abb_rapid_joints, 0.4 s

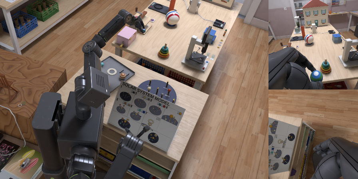R joints -15 119 60 134 -32 67 -62, 271 -84 458, -30 83 -47, 54 -26 -80, 81, tips 13 -10 103, 18 89 104, 3 90 105, -11 90 102, -24 88 86. L joints 95 105 -65 65 77 -67 46, 311 794 388, 56 -11 -82, -20 -98 0, 11, tips 12 -23 105, 12 -58 105, 5 -37 55, -8 -35 49, -18 -34 45. Torso joints 718. Base. Camera 207 -700 1444, 5 67 -74, 99 4 10
T_ROB_R: MoveAbsJ [-14.5,118.7,60.1,134.1,-32.5,66.7,-61.7], vmax, fine, tool0;
T_ROB_R: g_MoveTo 80.6;
T_ROB_R: Set_thumb [12.5,-10.4,103.3];
T_ROB_R: Set_index [17.7,89.1,104.2];
T_ROB_R: Set_middle [3.3,89.7,105.3];
T_ROB_R: Set_ring [-10.5,90.0,102.1];
T_ROB_R: Set_little [-23.6,87.9,85.7];
T_ROB_L: MoveAbsJ [94.9,105.4,-64.9,64.7,77.3,-67.1,46.1], vmax, fine, tool0;
T_ROB_L: g_MoveTo 11.3;
T_ROB_L: Set_thumb [12.5,-23.1,104.5];
T_ROB_L: Set_index [12.2,-57.5,105.4];
T_ROB_L: Set_middle [5.3,-36.6,55.5];
T_ROB_L: Set_ring [-8.5,-35.0,49.4];
T_ROB_L: Set_little [-17.9,-33.8,45.0];
Set_torso [718.4];
Set_base [0.0,0.0,0.0];

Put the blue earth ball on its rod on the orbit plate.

T_ROB_R: MoveAbsJ [-14.5,118.8,60.1,134.0,-32.4,66.6,-61.6], vmax, fine, tool0;
T_ROB_R: Set_thumb [12.5,-10.3,103.3];
T_ROB_R: Set_index [17.8,89.0,104.3];
T_ROB_R: Set_middle [3.3,89.6,105.3];
T_ROB_R: Set_ring [-10.6,89.9,102.2];
T_ROB_R: Set_little [-23.7,87.8,85.8];
T_ROB_L: MoveAbsJ [94.4,105.2,-73.8,77.3,89.3,-60.6,42.5], vmax, fine, tool0;
T_ROB_L: g_MoveTo 0.0;
T_ROB_L: Set_thumb [13.2,-29.7,103.0];
T_ROB_L: Set_index [13.7,-50.2,103.2];
T_ROB_L: Set_middle [5.3,-36.7,56.4];
T_ROB_L: Set_ring [-8.9,-34.4,50.0];
T_ROB_L: Set_little [-17.5,-33.8,45.0];
